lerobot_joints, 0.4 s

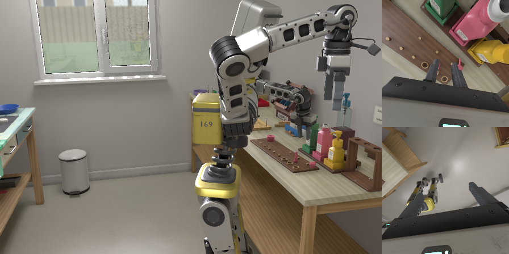R joints 8 136 17 96 141 -105 17, 302 -354 1331, 0 0 -100, 0 -100 0, 110. L joints 71 89 -78 127 -108 85 -89, 343 398 993, 14 18 -97, 79 -61 0, 31. Torso joints 474. Base. Camera 105 -1325 1534, -18 94 -28, 98 18 -1
{"right_j1.pos": 8.4, "right_j2.pos": 136.4, "right_j3.pos": 17.3, "right_j4.pos": 96.0, "right_j5.pos": 140.9, "right_j6.pos": -105.4, "right_j7.pos": 17.4, "right_grip.pos": 100, "left_j1.pos": 70.9, "left_j2.pos": 89.0, "left_j3.pos": -77.8, "left_j4.pos": 126.6, "left_j5.pos": -107.8, "left_j6.pos": 84.8, "left_j7.pos": -88.7, "left_grip.pos": 28, "t1.pos": 474.4, "forward.pos": 0.0, "left.pos": 0.0, "turn_left.pos": 0.0}

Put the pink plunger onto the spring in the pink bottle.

{"right_j1.pos": 8.4, "right_j2.pos": 136.4, "right_j3.pos": 17.3, "right_j4.pos": 96.1, "right_j5.pos": 140.9, "right_j6.pos": -105.4, "right_j7.pos": 17.3, "right_grip.pos": 100, "left_j1.pos": 66.0, "left_j2.pos": 90.6, "left_j3.pos": -81.2, "left_j4.pos": 123.6, "left_j5.pos": -98.6, "left_j6.pos": 77.3, "left_j7.pos": -93.6, "left_grip.pos": 28, "t1.pos": 474.5, "forward.pos": 0.0, "left.pos": 0.0, "turn_left.pos": 0.0}
